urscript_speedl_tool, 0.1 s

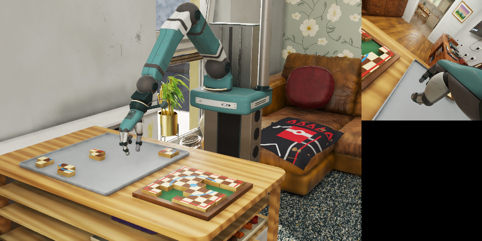R -168 515 1464, 6 100 -5, -64 0 -77, 20, tips 15 22 124, 16 71 125, 6 43 74. Base. Camera 610, 0 27 96, 100 0 0

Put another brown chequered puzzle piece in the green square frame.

speedl(in_tool([-0.251, 0.101, -0.009, 0.03, -0.29, 0.02]), a=5)
rq_move(199)
set_thumb([0.000, 0.000, 0.000])
set_index([0.000, 0.000, 0.000])
set_middle([0.000, 0.000, 0.000])
set_base([0.000, 0.000, 0.00])
